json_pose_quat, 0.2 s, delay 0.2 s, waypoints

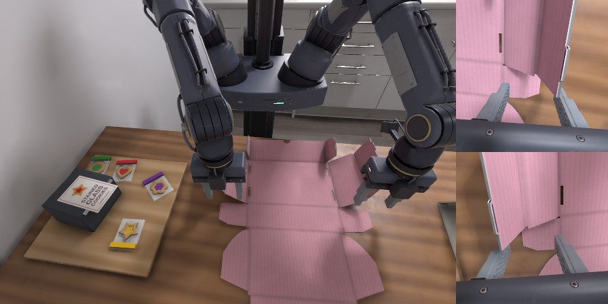R 600 -89 69, -1 6 -100, -1 100 6, 60. L 597 250 69, -1 -7 -100, -1 100 -7, 60. Base. Camera 931 -27 563, -68 -10 -72, -9 99 -4
{"right": {"position": [0.600, -0.089, 0.069], "rotation": [0.004, 0.005, -1.000, -0.031], "gripper": 0.060}, "left": {"position": [0.597, 0.250, 0.069], "rotation": [0.005, 0.004, -0.999, 0.035], "gripper": 0.060}, "base": [0.000, 0.000, 0.000]}

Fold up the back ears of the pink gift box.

{"right": {"position": [0.604, -0.079, 0.040], "rotation": [0.000, 0.005, -0.999, -0.035]}, "left": {"position": [0.601, 0.240, 0.040], "rotation": [0.003, 0.004, -0.999, 0.035]}, "base": [0.000, 0.001, 0.000]}
